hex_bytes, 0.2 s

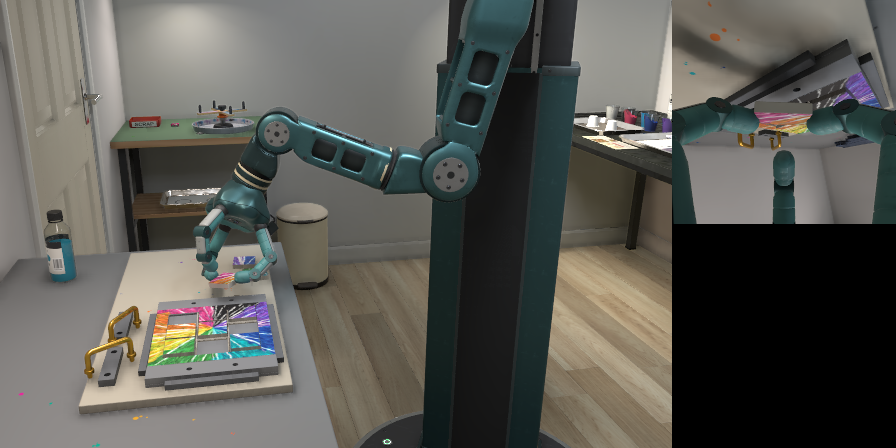R -176 383 889, -21 75 -62, 55 -43 -71, 39, tips 0 -31 137, 25 14 137, -21 12 135. Base. Camera 1150, 0 32 95, 100 1 0

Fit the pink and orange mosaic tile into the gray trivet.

7168298869A5701A41D768008008007F37F380080C7F4800800800800
